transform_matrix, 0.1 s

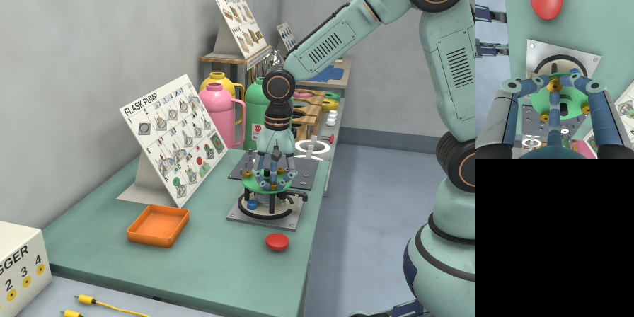R 387 38 102, 1 -1 -100, 95 -30 1, 19, tips 0 -18 145, 15 8 145, -15 9 146. Base. Camera 222 915 568, 26 -87 -41, -96 -29 1
matrix: 0.301 0.954 0.008 0.387 0.954 -0.301 -0.006 0.038 -0.004 0.009 -1.000 0.102; gripper: 0.019; thumb: 0.000 -0.018 0.145; index: 0.015 0.008 0.145; middle: -0.015 0.009 0.146
base: 0.000 0.000 0.000

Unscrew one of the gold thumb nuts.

matrix: -0.204 0.979 0.010 0.387 0.979 0.204 -0.001 0.038 -0.003 0.009 -1.000 0.103; gripper: 0.004; thumb: 0.000 -0.002 0.137; index: -0.003 -0.004 0.132; middle: 0.004 -0.002 0.133
